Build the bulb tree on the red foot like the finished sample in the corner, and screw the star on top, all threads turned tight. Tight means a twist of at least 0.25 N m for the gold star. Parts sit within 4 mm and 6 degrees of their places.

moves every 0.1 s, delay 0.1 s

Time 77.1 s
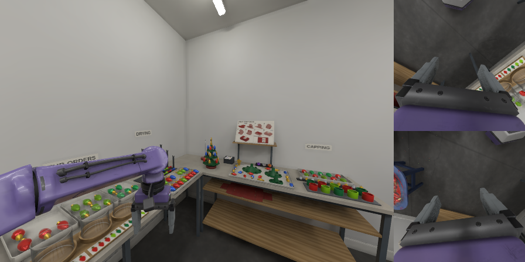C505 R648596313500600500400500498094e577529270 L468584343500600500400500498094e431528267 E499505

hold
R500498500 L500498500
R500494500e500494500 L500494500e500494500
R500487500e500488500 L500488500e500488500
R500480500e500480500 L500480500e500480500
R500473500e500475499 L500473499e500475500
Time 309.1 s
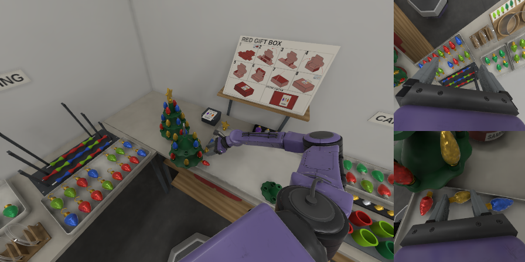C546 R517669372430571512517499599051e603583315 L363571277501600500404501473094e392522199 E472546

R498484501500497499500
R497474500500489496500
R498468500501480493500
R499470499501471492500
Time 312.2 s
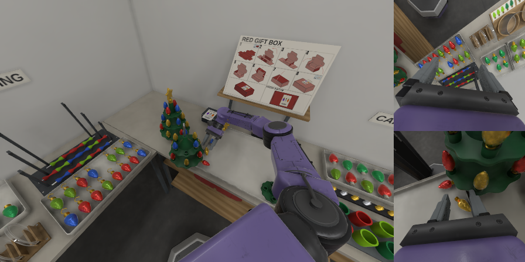C546 R516659370456570444422501563046e573588331 L363571277501600500404501473094e392522199 E472546

hold
hold
hold
R500492500500500500495
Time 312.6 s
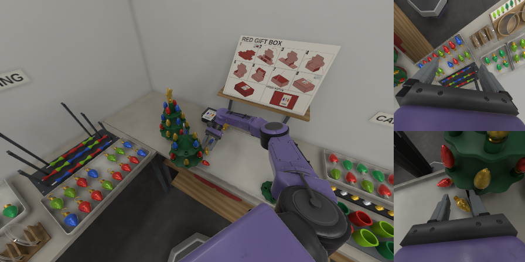C546 R516660370456571444421500562046e573588331 L363571277501600500404501473094e392522199 E472546

R500480500
R500460500
R500441500
R501426499500501500500e523469497
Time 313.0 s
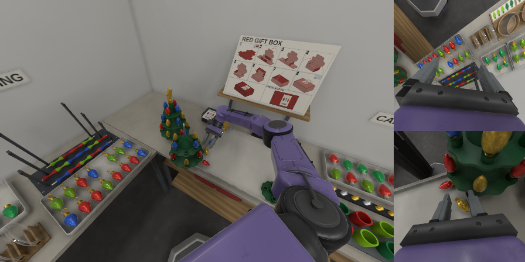C546 R516651370456571445421500562041e576583331 L363571277501600500404501473094e392522199 E472546

R501418499e524469493
R501414498500502500500e522471493
R501413498500503500500
R500412497500504499500
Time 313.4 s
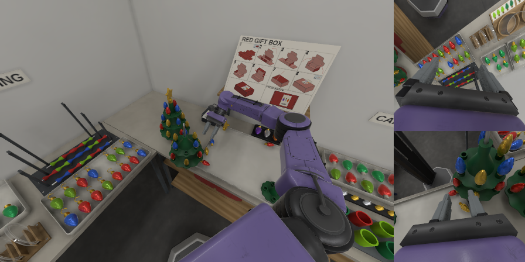C546 R516629370456571446422500563041e582576330 L363571277501600500404501473094e392522199 E472546

R500412495500506499500
R500413493501509498500e516472490
R500415490501514498500e519476488
R499423486501521498500
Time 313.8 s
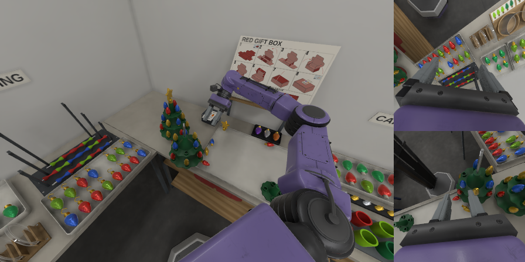C546 R516600369452573451429500570041e589565326 L363572277501600500404501473094e392522199 E472546

R497435481501527498500
R493466477501532500500
R488499475500534501500
R483535477499530503500
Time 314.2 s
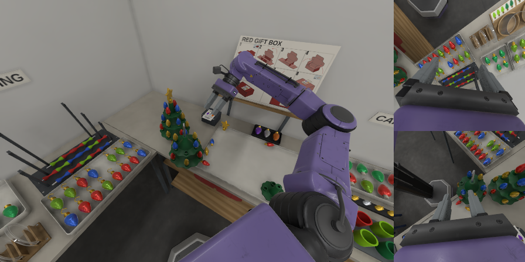C546 R515585364443574466449500586041e596562321 L363571277501600500404501473094e392522199 E472546

R480559481499524503500
R479575486499516503500
R478581489500510502500
R480578492
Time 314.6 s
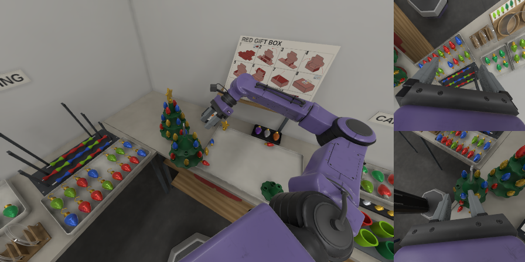C546 R508604358433572481473500596041e607569312 L363571277501600500404501473094e392522199 E472546

R482571493
R486558495500501500500
R490544496
R494529498e496507505
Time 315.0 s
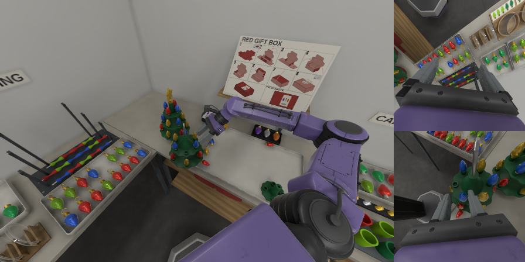C546 R503623356433572483475500597041e605571314 L363571277501600500404500473094e392522199 E472546

R496517499
hold
hold
hold
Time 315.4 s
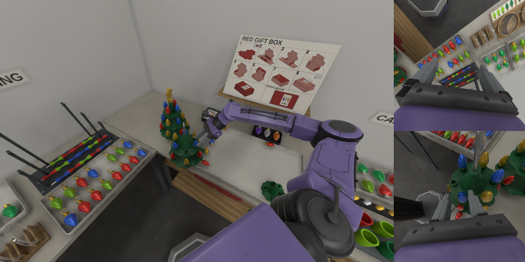C546 R502627356433572483475500597041e604572315 L363571277501600500404501473094e392521199 E472546

hold
R501507503
R500513505
R499519505
R497521503
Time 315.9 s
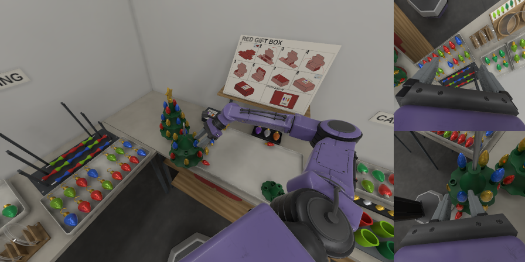C546 R502629356433572483475500597041e603572316 L363571277501600500404501473094e392522199 E472546

R496518501
R497514500
R498509500
R499506500
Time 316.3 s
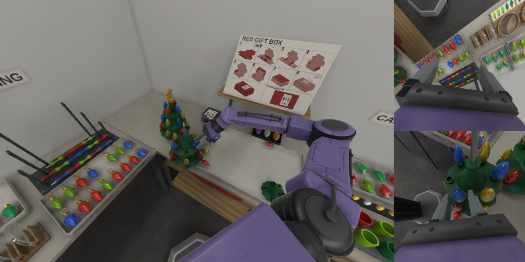C546 R501634357433572483475500597041e602573317 L363571277501600500404501473094e393521199 E472546

R499503500
hold
hold
R500500500501500500495
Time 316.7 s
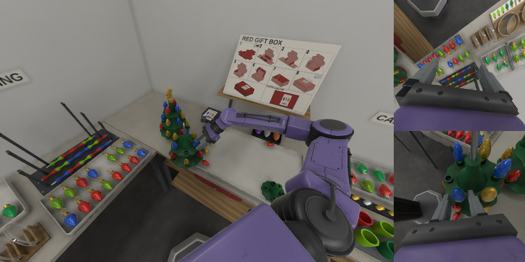C546 R501635357433572483475500597041e602573317 L363571277501600500404501473094e392521199 E472546

hold
R500500500500500500495
R500500500500500500500
R500500500500500500495
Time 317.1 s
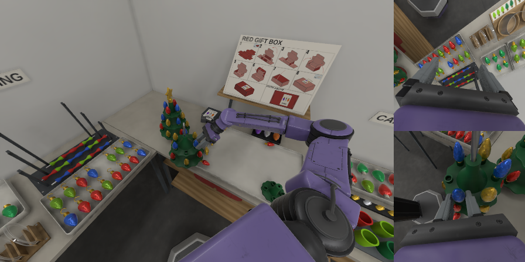C546 R501635357433572483475500597031e602573317 L363571277501600500404501473094e392521199 E472546

hold
R500500500500500500495
hold
hold
